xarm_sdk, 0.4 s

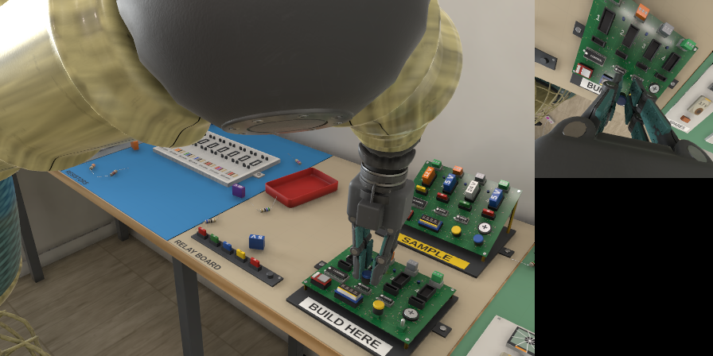R 568 -488 95, 0 1 -100, 30 -95 -1, 15. Base. Camera 55 -838 556, 58 67 -46, 76 -65 0
arm.set_servo_cartesian([568.0, -487.9, 94.8, -179.4, -0.4, 17.6])
arm.set_gripper_position(116)
base.move(0.0, 0.0, 0.0)

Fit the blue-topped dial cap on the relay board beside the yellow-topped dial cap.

arm.set_servo_cartesian([569.9, -553.3, 78.1, -180.1, -0.2, 20.6])
arm.set_gripper_position(64)
